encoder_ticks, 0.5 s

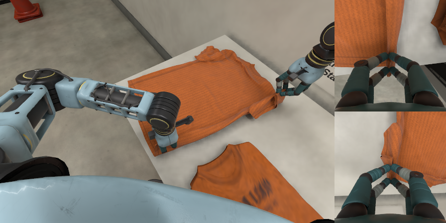R joints 68 50 -63 76 74 -96 -21, 544 -348 947, 0 1 -100, 74 67 0, 0, tips 17 -6 132, 19 8 132, -19 8 132, -19 -7 132. L joints 62 33 -89 129 63 -94 129, 283 52 876, 0 0 -100, -83 -56 -1, 0, tips 18 4 132, 19 -11 131, -19 -9 131, -19 6 132. Torso joints 716. Base. Head 12 60. Camera 111 7 1400, 49 10 -87, 20 -98 0
2825,2621,1328,2913,2894,957,1814,0,17,-6,132,19,8,132,-19,8,132,-19,-7,132,2753,2423,1035,3517,2760,984,3520,0,18,4,132,19,-11,131,-19,-9,131,-19,6,132,716,0,0,2048,2180,2733

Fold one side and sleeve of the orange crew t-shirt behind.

2820,2637,1332,2936,2899,957,1820,0,18,17,118,19,-26,110,-19,-26,110,-19,26,109,2753,2416,1032,3526,2756,977,3535,0,18,-19,118,19,20,112,-19,22,111,-19,-25,110,716,71,49,2049,2179,2733
